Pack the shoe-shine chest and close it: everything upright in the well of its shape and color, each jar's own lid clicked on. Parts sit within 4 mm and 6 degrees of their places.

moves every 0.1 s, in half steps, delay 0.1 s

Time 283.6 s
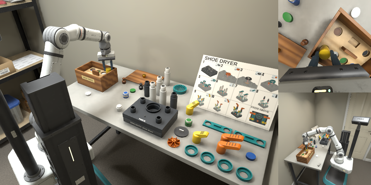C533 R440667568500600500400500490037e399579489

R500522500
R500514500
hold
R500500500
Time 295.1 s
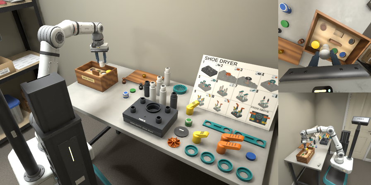C533 R429653574500600499400501508037e394578490

R499500505
hold
hold
hold
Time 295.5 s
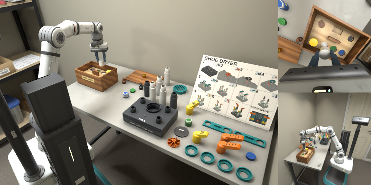C533 R429653575500600500400500508037e394578490

R502518499
R503540501
R503560501
R501564502
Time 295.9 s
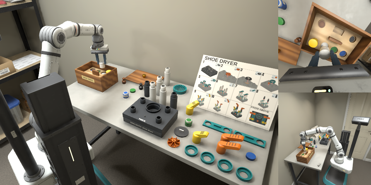C533 R429659575500600500400500508037e395578491

R500554500
R500540500
R500528500
R500522500
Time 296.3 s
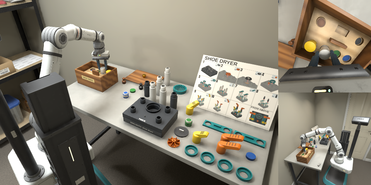C533 R429669575500600500400500508037e396580493

R500514500
hold
hold
R500502500498500501510
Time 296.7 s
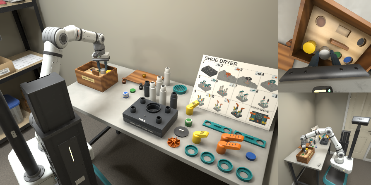C533 R429670575500600500400500508037e396580494

R500502500498500501506
hold
hold
hold
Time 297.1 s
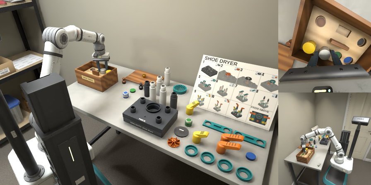C533 R429670575500600500400500508043e396580494

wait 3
R500488500
R500474500
R501448497
R506430494
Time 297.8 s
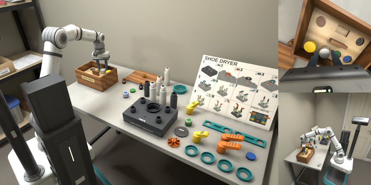C533 R429666575500600499400500508043e396579493

R524424481502502499500
R546440465500504500504
R578464443500508500500
R601488427500510500507
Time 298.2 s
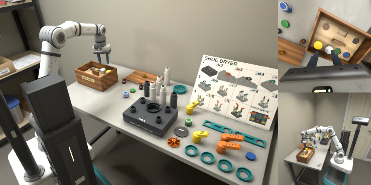C533 R438653569500600500401500511047e397577487

R614512414500512500500
R617534412500514500500
R620564413499514498500
R618590414499512498500
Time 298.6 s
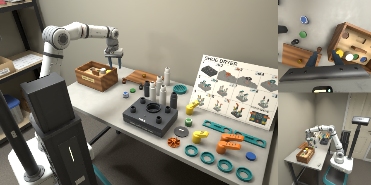C533 R461659551500600501402500520050e405576481

R608600420499512498500
R594596431499510498503
R562568453499506498500
R535540474500504500500
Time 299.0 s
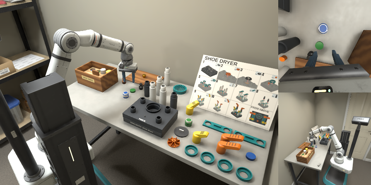C533 R480678537500600500404500526053e416581481

R514514492
hold
hold
R498500501
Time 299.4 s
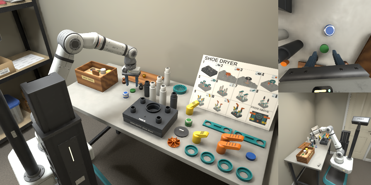C533 R481679536500600500404500527053e417581481

hold
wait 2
R502524499
R502546496
R502552496
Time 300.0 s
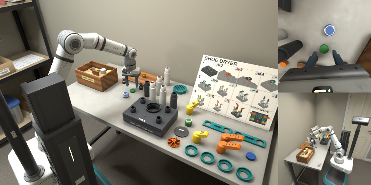C533 R482684536500600500404500527053e419582482

R500538500
R501522502
R500514500
R500506500
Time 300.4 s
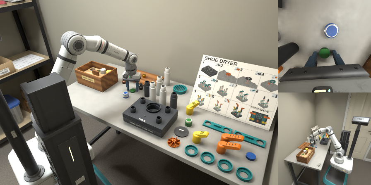C533 R482690536500600500404500527053e420584483

hold
hold
R500500500500500500472
hold
hold
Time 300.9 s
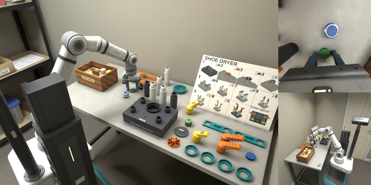C533 R482690536500600500404500527052e421584483

hold
hold
hold
hold
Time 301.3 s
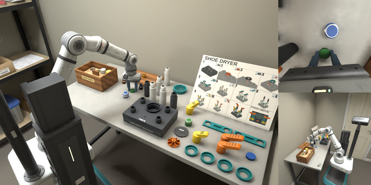C533 R482690536500600500404500527037e421584483

hold
R499492498
R499480498
R501450497
R506422494
R522392475
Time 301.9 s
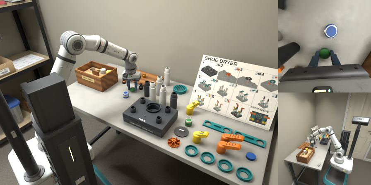C533 R482684536500600500404500527037e418582481

R541378452
R568376423
R585390401
R598424389497498499500
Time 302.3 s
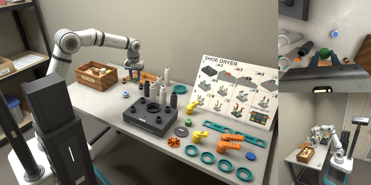C533 R492660525500600501404500527037e418578472

R601454385
R602482386
R601494385
R599504386
